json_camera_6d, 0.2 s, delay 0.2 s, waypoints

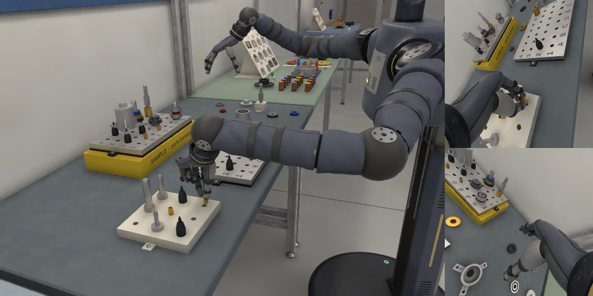R 2 -305 1406, 4 92 40, -99 -1 13, 96, tips 15 -12 123, 21 106 124, 4 106 125, -13 107 122, -28 104 102. L -43 107 872, 5 92 40, 38 35 -85, 4, tips 14 -36 124, 24 -56 126, 6 -54 125, -10 -41 61, -22 -40 56. Base. Camera 504, -4 -92 -40
{"right": {"position": [0.002, -0.305, 1.406], "rotation": [-0.120, 0.399, -0.909, -0.992, -0.008, 0.128], "gripper": 0.096, "thumb": [0.015, -0.012, 0.123], "index": [0.021, 0.106, 0.124], "middle": [0.004, 0.106, 0.125], "ring": [-0.013, 0.107, 0.122], "little": [-0.028, 0.104, 0.102]}, "left": {"position": [-0.043, 0.107, 0.872], "rotation": [0.923, -0.192, 0.334, 0.382, 0.355, -0.853], "gripper": 0.004, "thumb": [0.014, -0.036, 0.124], "index": [0.024, -0.056, 0.126], "middle": [0.006, -0.054, 0.125], "ring": [-0.010, -0.041, 0.061], "little": [-0.022, -0.040, 0.056]}, "base": [0.000, 0.000, 0.000]}

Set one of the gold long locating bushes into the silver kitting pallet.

{"right": {"position": [0.002, -0.305, 1.405], "rotation": [-0.120, 0.399, -0.909, -0.992, -0.009, 0.127], "gripper": 0.096, "thumb": [0.015, -0.012, 0.123], "index": [0.021, 0.106, 0.124], "middle": [0.004, 0.106, 0.125], "ring": [-0.013, 0.107, 0.122], "little": [-0.028, 0.104, 0.102]}, "left": {"position": [-0.017, 0.086, 0.888], "rotation": [0.921, -0.196, 0.337, 0.387, 0.355, -0.851], "gripper": 0.000, "thumb": [0.015, -0.040, 0.123], "index": [0.023, -0.053, 0.125], "middle": [0.006, -0.054, 0.124], "ring": [-0.010, -0.040, 0.062], "little": [-0.021, -0.040, 0.056]}, "base": [0.000, 0.000, 0.000]}
